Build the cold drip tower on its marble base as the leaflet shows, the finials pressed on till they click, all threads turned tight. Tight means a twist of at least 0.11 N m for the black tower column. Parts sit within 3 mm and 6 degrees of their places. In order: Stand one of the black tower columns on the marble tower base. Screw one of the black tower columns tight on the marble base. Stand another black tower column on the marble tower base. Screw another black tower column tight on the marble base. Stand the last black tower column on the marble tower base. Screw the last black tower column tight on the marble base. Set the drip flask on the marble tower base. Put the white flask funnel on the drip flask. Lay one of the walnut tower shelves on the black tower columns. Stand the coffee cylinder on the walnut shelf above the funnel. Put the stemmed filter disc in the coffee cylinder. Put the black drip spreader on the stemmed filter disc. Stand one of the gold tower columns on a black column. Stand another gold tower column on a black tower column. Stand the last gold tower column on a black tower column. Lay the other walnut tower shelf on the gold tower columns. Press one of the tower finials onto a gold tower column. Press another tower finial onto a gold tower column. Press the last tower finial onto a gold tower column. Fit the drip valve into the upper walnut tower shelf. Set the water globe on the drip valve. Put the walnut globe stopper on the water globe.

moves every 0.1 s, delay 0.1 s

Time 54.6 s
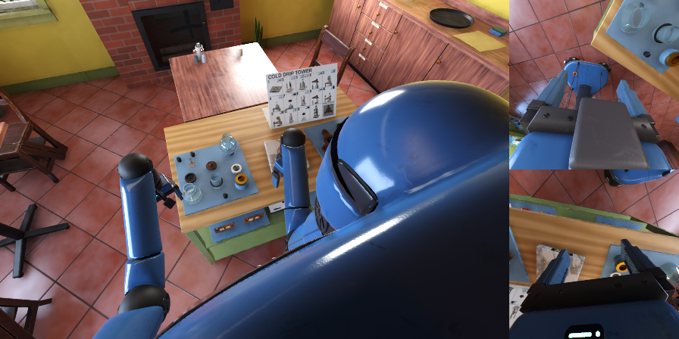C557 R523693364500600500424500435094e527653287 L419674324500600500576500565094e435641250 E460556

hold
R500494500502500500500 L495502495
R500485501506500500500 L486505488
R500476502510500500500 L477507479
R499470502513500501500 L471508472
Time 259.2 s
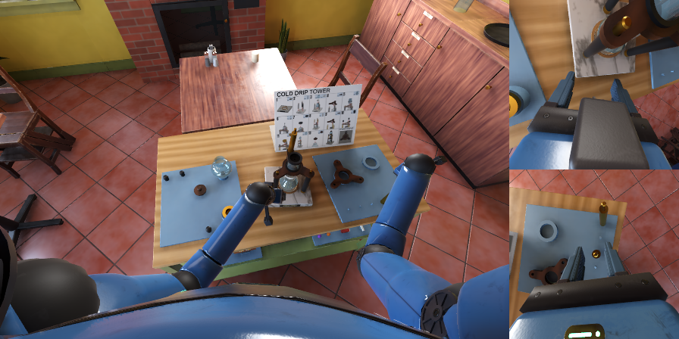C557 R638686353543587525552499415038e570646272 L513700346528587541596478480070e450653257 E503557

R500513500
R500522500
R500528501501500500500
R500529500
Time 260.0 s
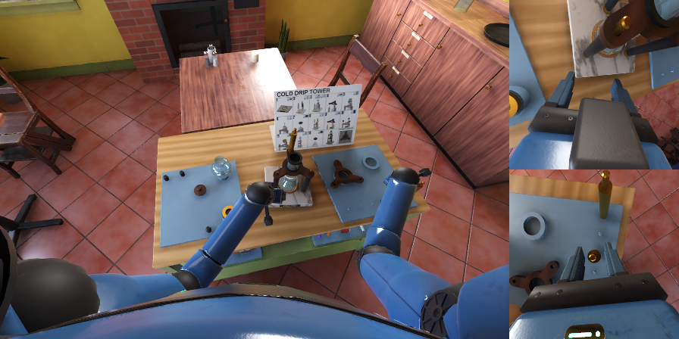C557 R638706354543587526552500415038e569646272 L513700346528587541596478480070e450653257 E503557

hold
hold
R500499500
hold
R500500500500500500462
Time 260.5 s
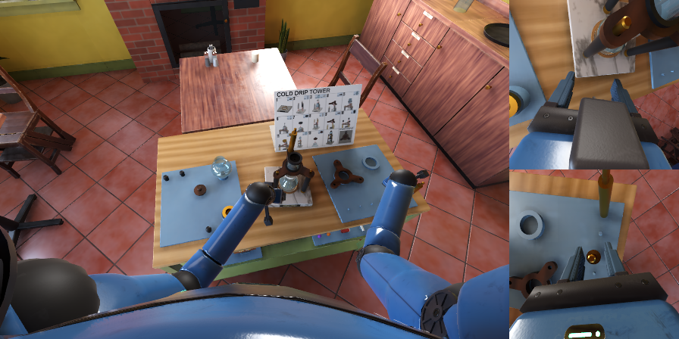C557 R638707354543587526552500415038e570646272 L513700346528587541596478480070e450653257 E503557

hold
hold
R500499500
hold
hold
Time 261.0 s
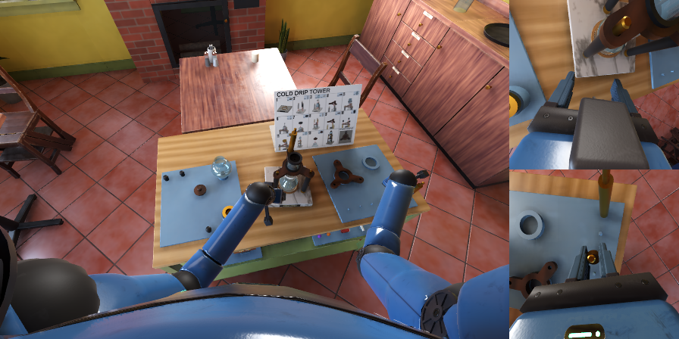C557 R638707354543587526552500415021e569646272 L513700346528587541596478480070e450653257 E503557

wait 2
R499486500 L500513500
R496474499 L500527500
R485473496500499500500 L499533499
R473477493500497500500 L499531499
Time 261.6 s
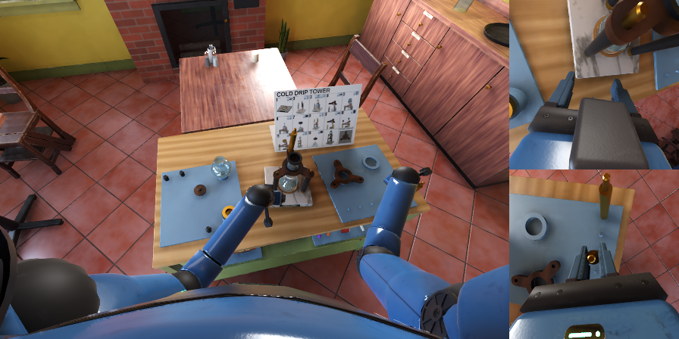C557 R636700353543587526552500415021e567647270 L513708346528587541596478480070e450653257 E503557

R462479490500496500500 L499519499500500500500
R455482488500495501500
R452483487500495501500 L500499500
R452483488500495500500
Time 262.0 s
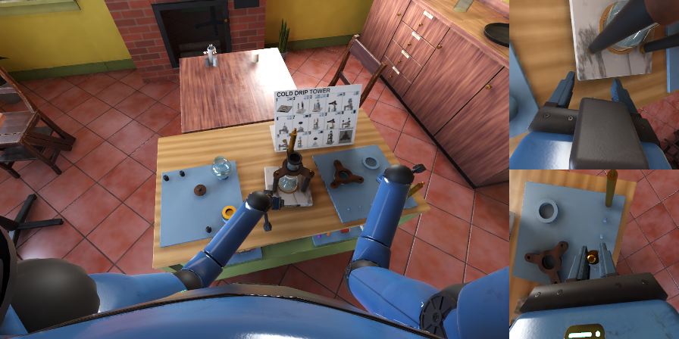C557 R619691349540587529558501418021e558652259 L513715345528587541596478480070e450653257 E503557

R452484488500495500500 L500500500
R452484489500495501500
R451483491500495501500
R451482493500495501500
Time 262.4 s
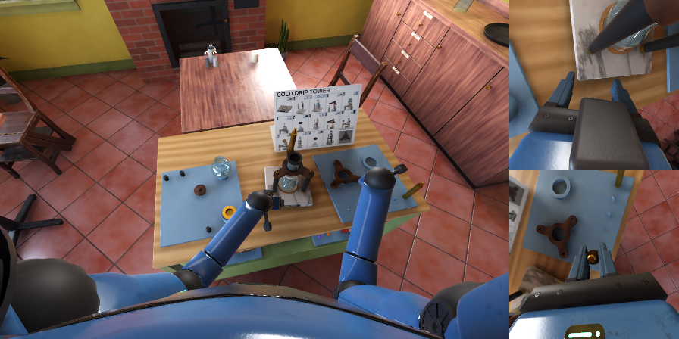C557 R600684344538587532563501423021e553653252 L513715346528587541596478480070e450653257 E503557

R451482496500494501500
R451482499500494501500
R450482503500494500500
R451482506499494500500
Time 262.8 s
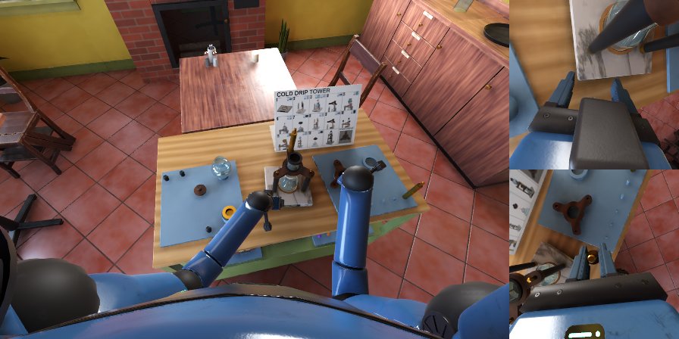C557 R576675342534587536570502429021e549654247 L513715346528587541596478480070e450653257 E503557

R451481509500494500500
R452481512500493500500
R453481515500493500500
R453481518500493501500
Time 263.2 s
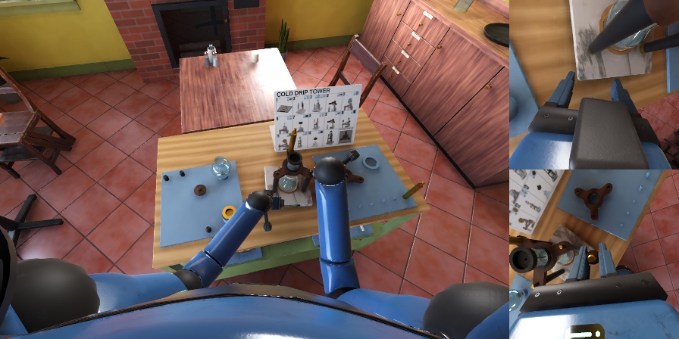C557 R554667346531587539577501436021e546653255 L513715346528587541596478480070e450653257 E503557

R454481521500493500500
R455481522500493500500
R455481521500493500500
R457481521500494500500
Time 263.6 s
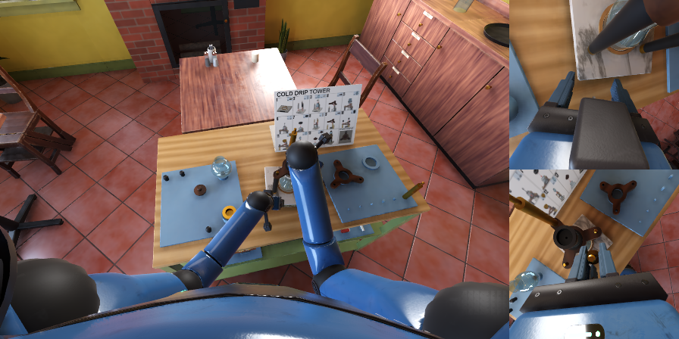C557 R534658355527587542583501445021e539649268 L513715346528587541596478480070e450653257 E503557

R461484519500494500500
R468490515500495500500
R479501509501497500500
R490510505501498500500
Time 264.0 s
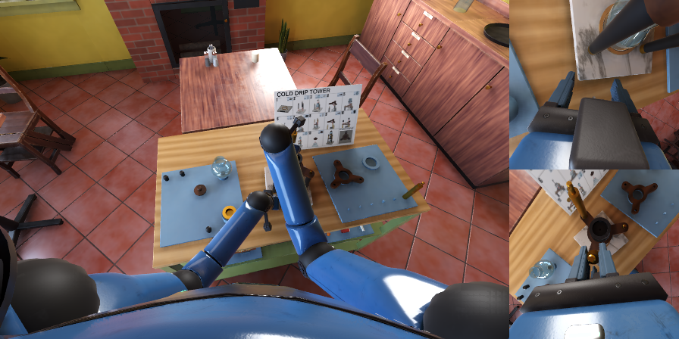C557 R519653362525587543587500451021e533646275 L513715346528587541596478480070e450653257 E503557

R497509501
hold
R500499500
hold
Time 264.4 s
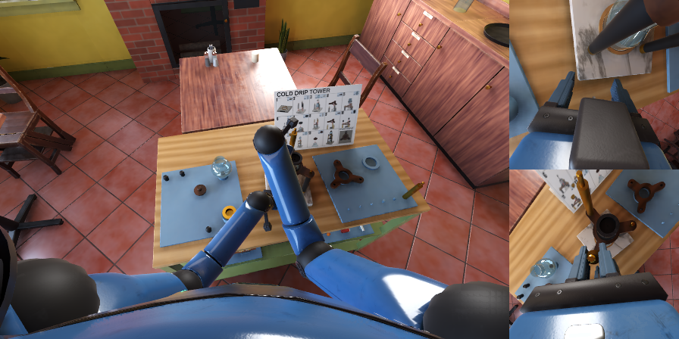C557 R516656363524586544588500452021e532646275 L513715346528587541596478480070e450653257 E503557

hold
hold
R500500499
R500502499500500501500
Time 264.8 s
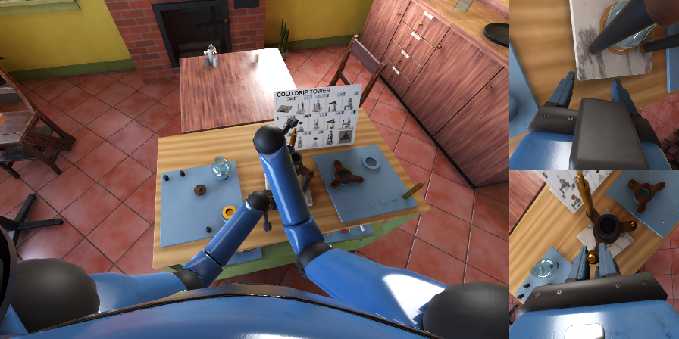C557 R516656363524586544588500452021e532646275 L513715346528587541596478480070e450653257 E503557

R500504500
R501505500
R501505500
R500504500
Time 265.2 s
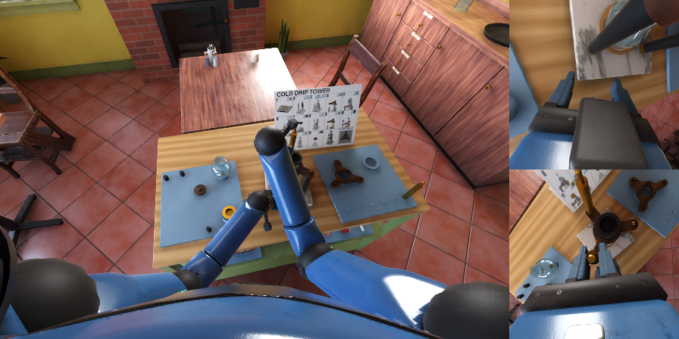C557 R516658363523587544588501452021e533646274 L513715346528587541596478480070e450653257 E503557

R500504499
R500505499
R500505500
R500504500
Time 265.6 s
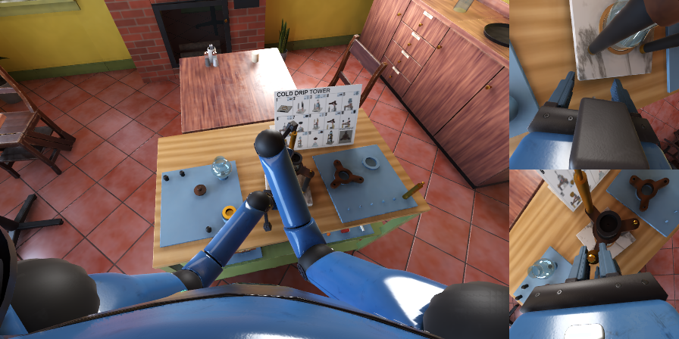C557 R516660363523587544588501452021e533646273 L513715346528587541596478480070e450653257 E503557

R500504499
R500505499
R500505500
R500504500
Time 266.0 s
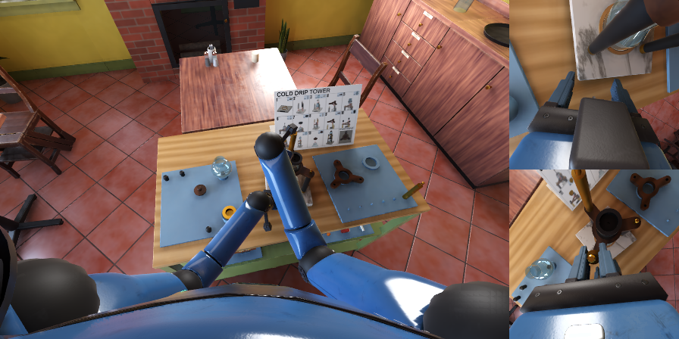C557 R516663363523586544588501452021e534647272 L513715346528587541596478480070e450653257 E503557

R500503500
hold
hold
R500501500499500500517
hold
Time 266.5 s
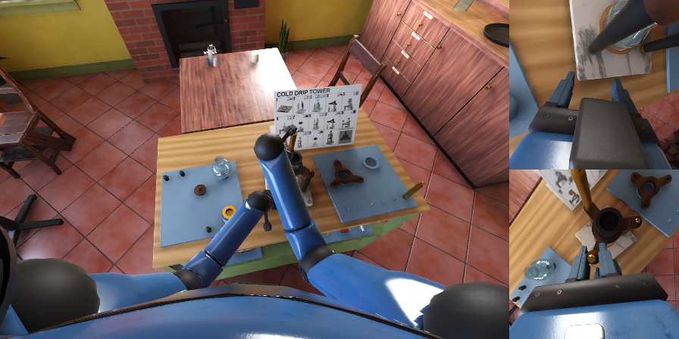C557 R516664363523586544588501452021e534647272 L513715346528587541596478480070e450653257 E503557

hold
hold
hold
hold
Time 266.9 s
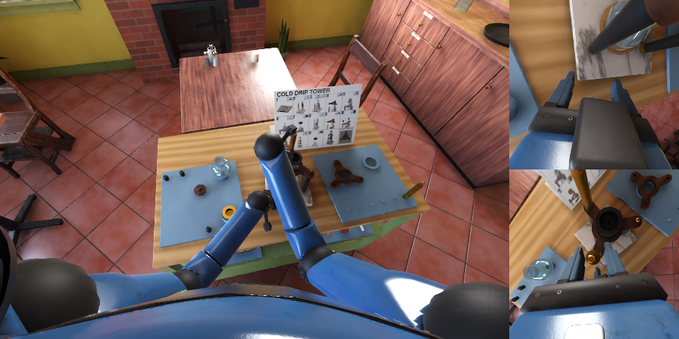C557 R516664363523587544588500452038e534647272 L513715346528587541596478480070e450653257 E503557

R500492499
R500480500
R500469500
R500461500
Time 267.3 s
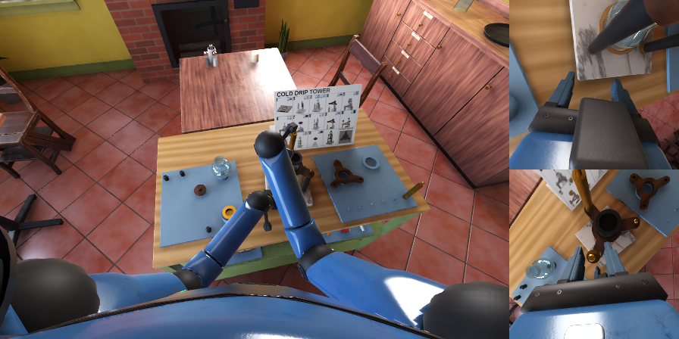C557 R516660363523587544588501452038e533646274 L513715346528587541596478480070e450653257 E503557

R504462500
R510473499500501500500
R521487499500502500500
R534500499500504500500
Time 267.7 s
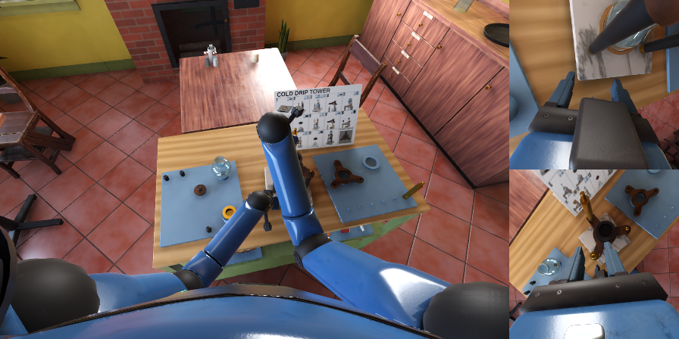C557 R520644363524587544587501452038e532643280 L513715346528587541596478480070e450653257 E503557

R543509499500505500500
R548512499500505500500
R550513498500505499500
R550513498500505499500
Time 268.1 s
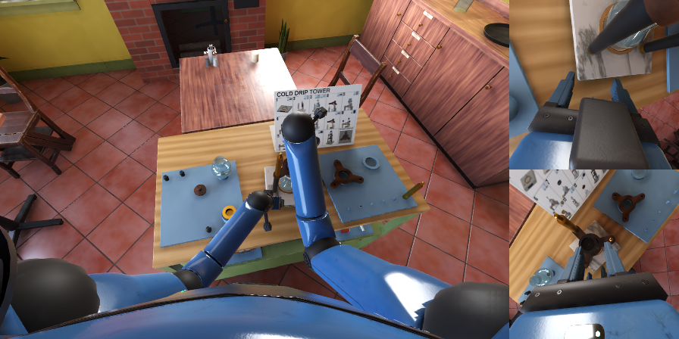C557 R539648363526587542584501445038e540646276 L513715346528587541596478480070e450653257 E503557

R550513498500505500500
R550513498500505500500
R550512498500505499500
R549512498500505499500
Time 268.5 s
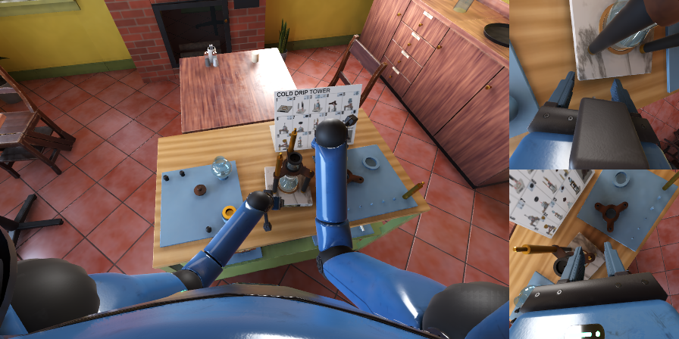C557 R562654362530587539579500439038e548648273 L513715346528587541596478480070e450653257 E503557

R549512498500505500500
R550513498500505500500
R550513498500506499500
R549512498500505499500
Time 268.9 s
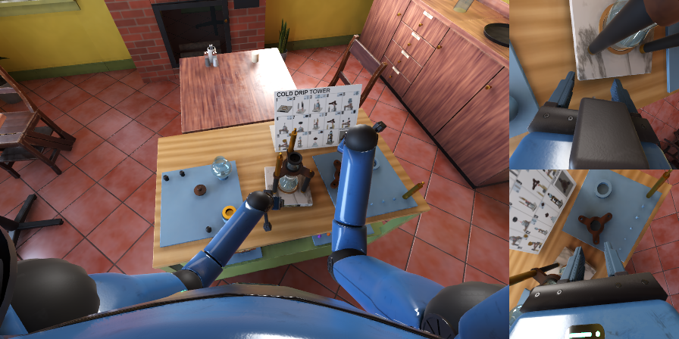C557 R581659362532587537575500434038e553648272 L513715346528587541596478480070e450653257 E503557

R550512498500505500500
R550512498500505500500
R549512499500505499500
R549512499501505499500
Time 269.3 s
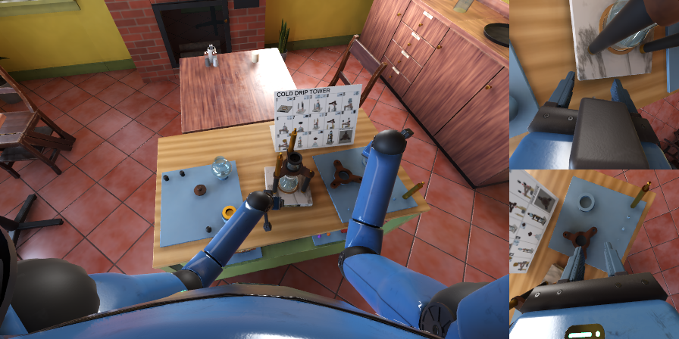C557 R607666361535587534569500428038e562647273 L513715346528587541596478480070e450653257 E503557

R549512498501505500500
R550512498500506500500
R550512499500506499500
R549512499500505499500
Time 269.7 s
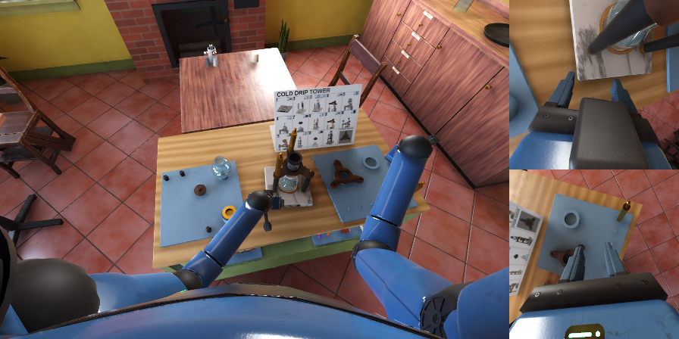C557 R626671361538587531563500423038e568645276 L513715346528587541596478480070e450653257 E503557

R549512498500505500500
R549512498500505500500
R548512499500505499500
R546511499500504499500
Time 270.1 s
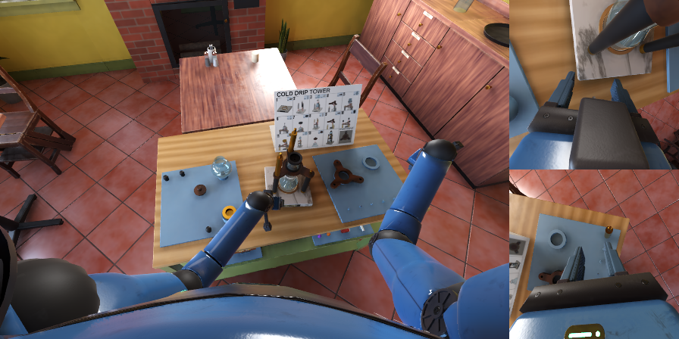C557 R651678360540587527556500417038e581637282 L513715346528587541596478480070e450653257 E503557

R536514499500503499500
R520518500
R508515501501501500500
R502507500
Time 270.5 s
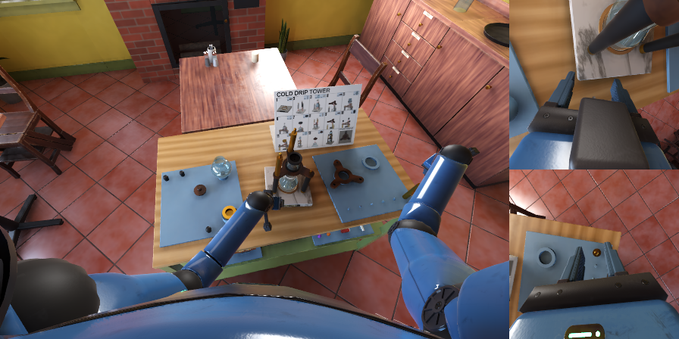C557 R664684360542587526553499415038e587633284 L513715346528587541596478480070e450653257 E503557

R499501500
hold
hold
hold
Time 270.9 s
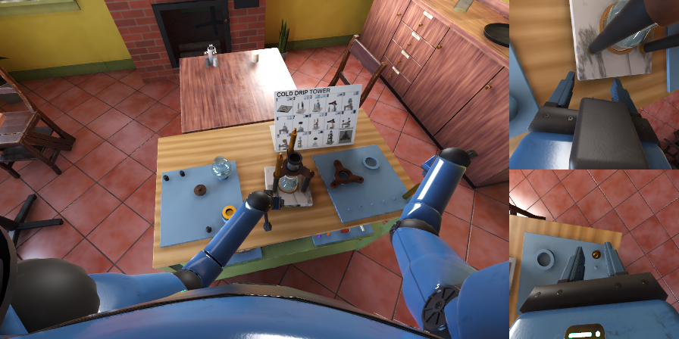C557 R665686360542587526553500415038e588633284 L513715346528587541596478480070e450653257 E503557

hold
R500500501
hold
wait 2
R500508500
